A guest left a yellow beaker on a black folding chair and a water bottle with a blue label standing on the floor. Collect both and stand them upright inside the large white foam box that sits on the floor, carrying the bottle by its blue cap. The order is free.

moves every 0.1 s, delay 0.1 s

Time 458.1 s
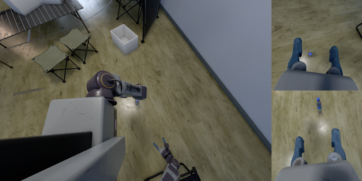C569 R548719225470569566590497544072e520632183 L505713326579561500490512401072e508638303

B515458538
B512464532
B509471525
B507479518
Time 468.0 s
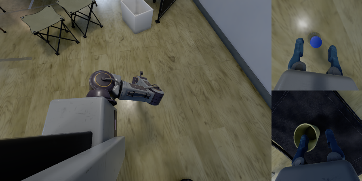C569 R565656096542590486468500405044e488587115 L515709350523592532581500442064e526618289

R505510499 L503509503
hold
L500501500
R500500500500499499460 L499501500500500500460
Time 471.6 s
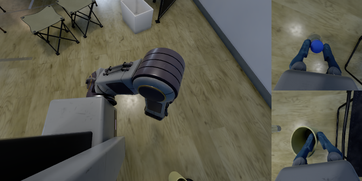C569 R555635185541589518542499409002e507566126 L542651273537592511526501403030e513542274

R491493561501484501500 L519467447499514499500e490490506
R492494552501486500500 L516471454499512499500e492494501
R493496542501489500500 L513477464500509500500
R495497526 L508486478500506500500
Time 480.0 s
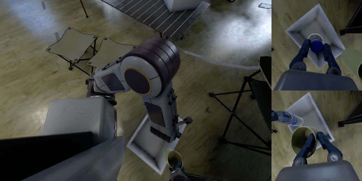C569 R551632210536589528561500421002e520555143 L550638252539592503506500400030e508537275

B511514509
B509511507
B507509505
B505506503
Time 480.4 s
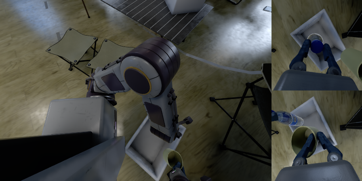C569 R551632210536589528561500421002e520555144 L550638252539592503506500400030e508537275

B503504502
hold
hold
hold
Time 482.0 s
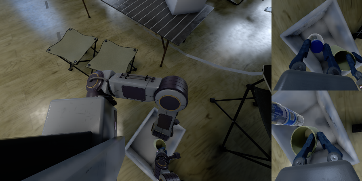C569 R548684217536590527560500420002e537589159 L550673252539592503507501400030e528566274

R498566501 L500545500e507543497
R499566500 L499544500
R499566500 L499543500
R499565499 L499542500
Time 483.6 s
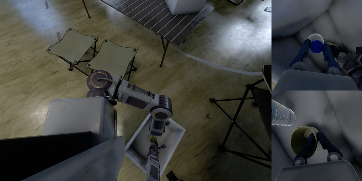C569 R547742217536589527560500420002e518636181 L550708252539592503506501400030e529601271

hold
hold
L500502501
R500500500
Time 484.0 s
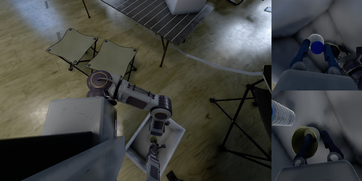C569 R547742217536589527560500420025e518637181 L550708251539592503506501400038e529601270

hold
hold
hold
R500498500 L500498500
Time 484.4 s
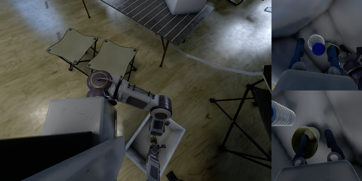C569 R547742217536589527560500420040e518637181 L550708252539592503506501400060e529601270

R500485500 L500492500
R500470500 L500484500
R501454500 L501477500
R502445499 L502472500
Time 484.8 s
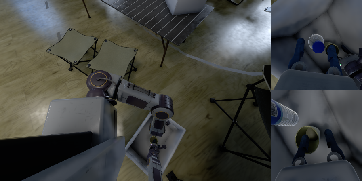C569 R547736217536589527560500420040e522632178 L550705252539592503506500400060e529599270

R501440500e529452476 L501468500e504471505
R500439501 L500466500e504470506
R500439502 L499465500
R500439501 L500465500
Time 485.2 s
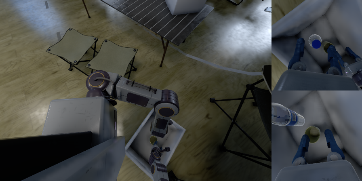C569 R547715217536589527560500420040e533616169 L550693252539592503506500400060e531589272

R501439500 L500466500
R501440500 L500467500
R501446501 L500471500
R500454501 L500476500
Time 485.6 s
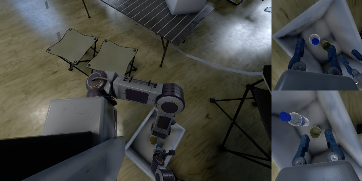C569 R547693217536589528560500420040e536601161 L550681252539592503506500400060e530577273

R500471501 L500486500
R500486500 L500494500
hold
hold
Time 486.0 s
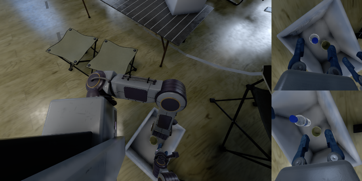C569 R547683217536589527560500420040e537592159 L550676252539592503506501400060e530571274

hold
hold
hold
hold
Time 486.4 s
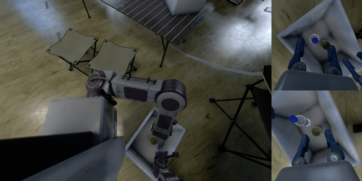C569 R547683217536589527560500420040e537592159 L550676252539592503506501400060e530571274

hold
hold
hold
hold
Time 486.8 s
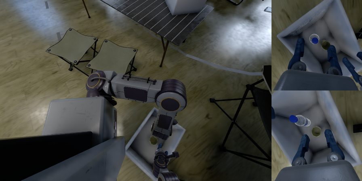C569 R547683217536589527560500420040e537592159 L550676252539592503506501400060e530571274

done
